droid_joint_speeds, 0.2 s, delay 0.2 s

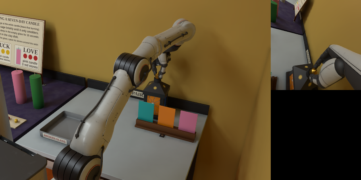R joints 2 44 44 7 90 -93, 791 102 1097, 0 0 -100, 49 87 0, 10, tips 22 44 177, 22 88 178, 10 64 89, -15 61 80, -31 59 73. Torso joints 488. Base. Camera -410 -451 1667, 77 44 -45, 51 -86 4

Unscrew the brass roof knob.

[0.01, 0.07, -0.11, -0.02, 0.11, -0.12, 1.00, 0.000, 0.000, 0.000, 0.000, 0.000, 0.000, 0.000, 0.000, 0.000, 0.000, 0.000, 0.000, 0.000, 0.000, 0.000, 0.000, 0.000, 0.000, 0.00]
